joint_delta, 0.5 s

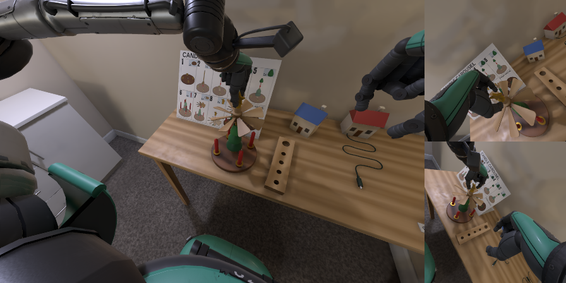R joints 115 64 -68 133 96 -84 43, 371 -119 333, 0 -1 -100, 87 50 0, 25, tips 15 19 125, 15 74 126, 7 44 74, -10 40 66, -22 39 60. L joints 130 53 -104 129 71 -74 76, 469 107 256, 10 -2 -100, -99 7 -10, 16, tips 15 -25 124, 15 -68 125, 6 -44 67, -10 -42 59, -22 -40 53. Torso joints 227. Base. Head 23 42. Camera 138 32 474, 58 29 -76, 38 -92 -6

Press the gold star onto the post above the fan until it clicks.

R501500501501501500501500t500500500m500500500r500500500l500500500 L532505501490537497476502t500502500i500499500m500500507r500502507l501501506 B500500500
